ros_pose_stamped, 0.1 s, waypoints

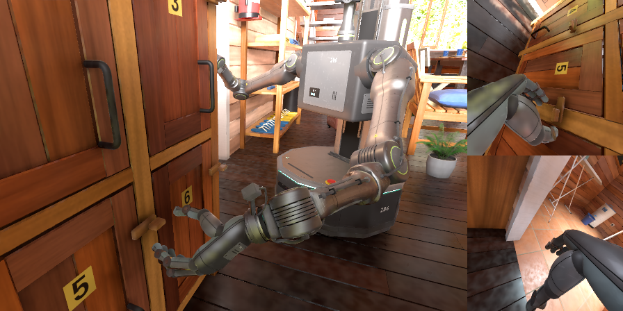R 567 -451 511, 0 0 -100, 100 0 0, 114, tips 18 -13 147, 25 124 148, 5 125 149, -15 125 145, -33 123 122. L 879 457 415, 53 -84 -3, -59 -40 70, 60, tips 18 -17 148, 25 -95 150, 5 -95 149, -15 -96 145, -32 -98 130. Camera 939 916 737, -37 -87 -34, -92 39 0
right_pose: {position: {x: 0.5671, y: -0.4513, z: 0.5105}, orientation: {x: -0.707, y: -0.707, z: 0.001, w: 0.001}}
right_gripper: {position: 0.1142}
right_thumb: {thumb_x: 0.0177, thumb_y: -0.0126, thumb_z: 0.1470}
right_index: {index_x: 0.0251, index_y: 0.1241, index_z: 0.1484}
right_middle: {middle_x: 0.0047, middle_y: 0.1246, middle_z: 0.1491}
right_ring: {ring_x: -0.0149, ring_y: 0.1251, ring_z: 0.1447}
right_little: {little_x: -0.0334, little_y: 0.1229, little_z: 0.1224}
left_pose: {position: {x: 0.8792, y: 0.4568, z: 0.4147}, orientation: {x: 0.712, y: -0.083, z: 0.439, w: 0.542}}
left_gripper: {position: 0.0601}
left_thumb: {thumb_x: 0.0181, thumb_y: -0.0170, thumb_z: 0.1481}
left_index: {index_x: 0.0249, index_y: -0.0947, index_z: 0.1495}
left_middle: {middle_x: 0.0050, middle_y: -0.0950, middle_z: 0.1492}
left_ring: {ring_x: -0.0148, ring_y: -0.0956, ring_z: 0.1447}
left_little: {little_x: -0.0322, little_y: -0.0981, little_z: 0.1301}

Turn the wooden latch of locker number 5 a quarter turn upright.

right_pose: {position: {x: 0.5669, y: -0.4514, z: 0.5106}, orientation: {x: -0.707, y: -0.707, z: 0.001, w: 0.000}}
left_pose: {position: {x: 0.8984, y: 0.4357, z: 0.4167}, orientation: {x: 0.714, y: -0.089, z: 0.437, w: 0.539}}
left_gripper: {position: 0.0605}
left_thumb: {thumb_x: 0.0182, thumb_y: -0.0163, thumb_z: 0.1482}
left_index: {index_x: 0.0248, index_y: -0.0946, index_z: 0.1496}
left_middle: {middle_x: 0.0049, middle_y: -0.0944, middle_z: 0.1491}
left_ring: {ring_x: -0.0148, ring_y: -0.0960, ring_z: 0.1447}
left_little: {little_x: -0.0322, little_y: -0.0980, little_z: 0.1301}
